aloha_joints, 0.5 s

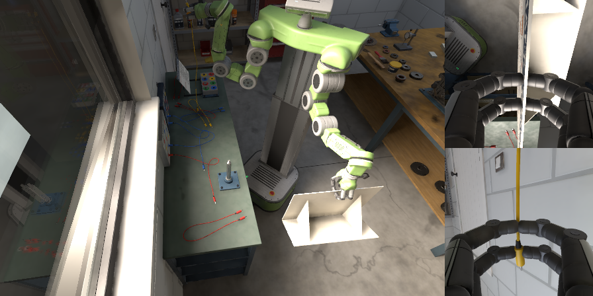R joints 61 12 86 91 93 148 26, 185 -601 704, 5 -97 -25, 100 6 0, 0, tips 19 -6 129, 18 5 129, -18 10 128, -18 -10 128. L joints 46 -18 88 46 111 159 -70, 366 492 241, 0 1 -100, 70 72 1, 0, tips 18 13 129, 18 -2 128, -18 -2 129, -18 13 129. Torso joints 761. Base. Camera 1126 437 1250, -48 -41 -78, -64 77 -1
[0.802, -0.307, 1.543, 0.808, 1.930, 2.769, -1.215, 0.00, 0.018, 0.013, 0.129, 0.018, -0.002, 0.128, -0.018, -0.002, 0.129, -0.018, 0.013, 0.129, 1.061, 0.207, 1.502, 1.587, 1.616, 2.580, 0.450, 0.00, 0.019, -0.006, 0.129, 0.018, 0.005, 0.129, -0.018, 0.010, 0.128, -0.018, -0.010, 0.128, 0.761, 0.000, 0.000, 0.000]

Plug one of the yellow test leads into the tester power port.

[0.802, -0.310, 1.545, 0.813, 1.931, 2.769, -1.215, 0.00, 0.018, 0.003, 0.122, 0.018, 0.015, 0.113, -0.018, 0.015, 0.114, -0.018, -0.005, 0.117, 1.063, 0.207, 1.501, 1.587, 1.617, 2.581, 0.450, 0.00, 0.019, 0.014, 0.112, 0.018, -0.025, 0.102, -0.018, -0.018, 0.105, -0.018, 0.018, 0.105, 0.761, 0.000, 0.000, 0.000]
